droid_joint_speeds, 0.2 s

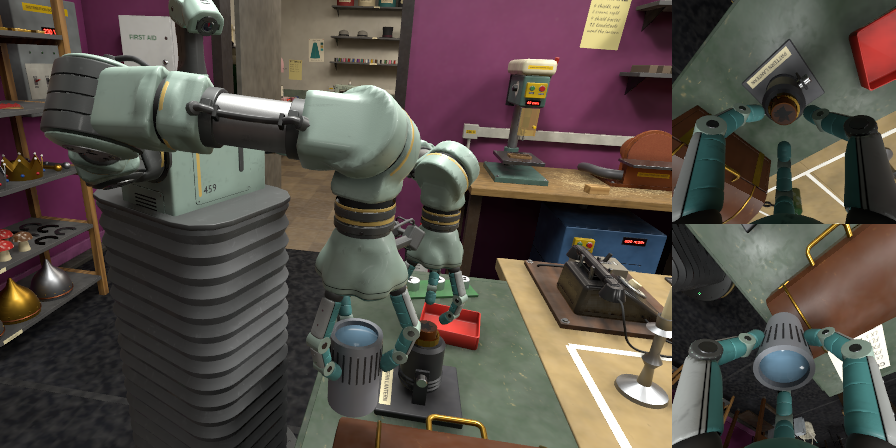R joints 115 33 -119 65 -97 103 -144, 608 -299 266, 0 1 -100, 74 -68 0, 51, tips 0 -33 146, 29 16 146, -29 17 146. L joints 89 1 -82 56 -135 119 118, 596 -17 181, -1 0 -100, -22 97 0, 52, tips 0 34 147, 30 -17 147, -30 -17 147. Torso joints 429. Base. Camera 792 -657 566, -49 80 -35, 85 53 4

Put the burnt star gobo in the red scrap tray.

[0.00, 0.03, -0.01, 0.00, 0.00, 0.00, -0.03, 0.75, 0.000, 0.000, 0.000, 0.000, 0.000, 0.000, 0.000, 0.000, 0.000, 0.00, -0.01, 0.00, -0.01, 0.00, 0.00, 0.00, 0.63, 0.000, 0.000, 0.000, 0.000, 0.000, 0.000, 0.000, 0.000, 0.000, 0.000, 0.000, 0.000, 0.00]
